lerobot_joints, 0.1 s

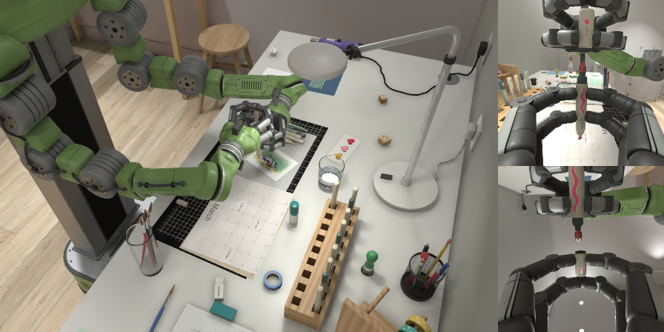R joints -3 1 75 36 123 -107 -124, 551 75 288, -1 100 0, -100 -1 0, 9, tips 18 -12 130, 18 12 129, -18 5 131, -18 -5 131. L joints 14 2 74 17 138 -130 51, 553 60 187, 0 -100 0, -100 0 1, 8, tips 18 13 130, 18 -12 129, -18 -12 130, -18 13 130. Torso joints 533. Base. Camera 887 -674 973, -30 61 -73, 91 41 -4
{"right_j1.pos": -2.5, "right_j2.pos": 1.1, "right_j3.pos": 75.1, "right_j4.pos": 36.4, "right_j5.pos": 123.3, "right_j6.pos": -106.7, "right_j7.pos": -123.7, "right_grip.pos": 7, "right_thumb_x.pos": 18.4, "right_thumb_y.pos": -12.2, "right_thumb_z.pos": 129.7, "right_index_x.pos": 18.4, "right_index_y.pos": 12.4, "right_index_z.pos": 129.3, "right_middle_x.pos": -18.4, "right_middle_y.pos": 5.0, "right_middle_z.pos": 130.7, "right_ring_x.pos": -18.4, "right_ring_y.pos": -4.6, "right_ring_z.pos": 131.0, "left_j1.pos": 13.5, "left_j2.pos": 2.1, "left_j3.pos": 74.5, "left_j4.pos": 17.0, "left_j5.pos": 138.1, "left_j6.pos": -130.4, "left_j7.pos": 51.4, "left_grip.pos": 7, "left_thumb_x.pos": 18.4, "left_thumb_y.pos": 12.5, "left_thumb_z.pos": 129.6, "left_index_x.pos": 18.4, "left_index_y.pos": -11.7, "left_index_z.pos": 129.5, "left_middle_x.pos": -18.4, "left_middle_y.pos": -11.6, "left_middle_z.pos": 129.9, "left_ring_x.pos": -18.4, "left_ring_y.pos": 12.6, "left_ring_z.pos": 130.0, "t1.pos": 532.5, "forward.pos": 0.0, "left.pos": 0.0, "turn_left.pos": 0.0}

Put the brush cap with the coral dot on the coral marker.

{"right_j1.pos": -3.2, "right_j2.pos": 0.8, "right_j3.pos": 74.5, "right_j4.pos": 36.7, "right_j5.pos": 122.5, "right_j6.pos": -105.7, "right_j7.pos": -124.9, "right_grip.pos": 0, "right_thumb_x.pos": 18.4, "right_thumb_y.pos": 3.3, "right_thumb_z.pos": 118.9, "right_index_x.pos": 18.4, "right_index_y.pos": -10.8, "right_index_z.pos": 113.9, "right_middle_x.pos": -18.4, "right_middle_y.pos": -19.9, "right_middle_z.pos": 111.7, "right_ring_x.pos": -18.4, "right_ring_y.pos": 20.7, "right_ring_z.pos": 110.7, "left_j1.pos": 13.5, "left_j2.pos": 2.1, "left_j3.pos": 74.5, "left_j4.pos": 17.0, "left_j5.pos": 138.1, "left_j6.pos": -130.4, "left_j7.pos": 51.4, "left_grip.pos": 0, "left_thumb_x.pos": 18.4, "left_thumb_y.pos": -1.3, "left_thumb_z.pos": 120.7, "left_index_x.pos": 18.4, "left_index_y.pos": 10.2, "left_index_z.pos": 113.6, "left_middle_x.pos": -18.4, "left_middle_y.pos": 10.0, "left_middle_z.pos": 116.1, "left_ring_x.pos": -18.4, "left_ring_y.pos": -11.3, "left_ring_z.pos": 113.0, "t1.pos": 532.5, "forward.pos": 0.0, "left.pos": 0.0, "turn_left.pos": 0.0}
